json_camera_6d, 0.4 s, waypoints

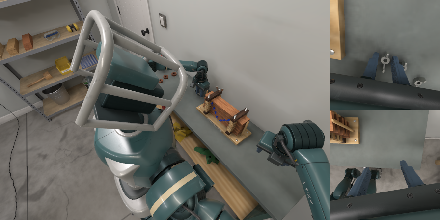R 360 155 516, 28 46 84, 73 46 -50, 64. L 233 -109 1023, 11 63 77, -53 -61 59, 28. Base. Camera 750, -11 -64 -76
{"right": {"position": [0.360, 0.155, 0.516], "rotation": [0.618, -0.759, 0.204, 0.734, 0.464, -0.496], "gripper": 0.064}, "left": {"position": [0.233, -0.109, 1.023], "rotation": [-0.841, 0.469, -0.268, -0.529, -0.615, 0.585], "gripper": 0.028}, "base": [0.000, 0.000, 0.000]}

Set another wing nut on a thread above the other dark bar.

{"right": {"position": [0.360, 0.155, 0.516], "rotation": [0.618, -0.759, 0.204, 0.734, 0.464, -0.496], "gripper": 0.064}, "left": {"position": [0.233, -0.109, 1.023], "rotation": [-0.841, 0.469, -0.268, -0.529, -0.615, 0.585], "gripper": 0.000}, "base": [0.000, 0.000, 0.000]}
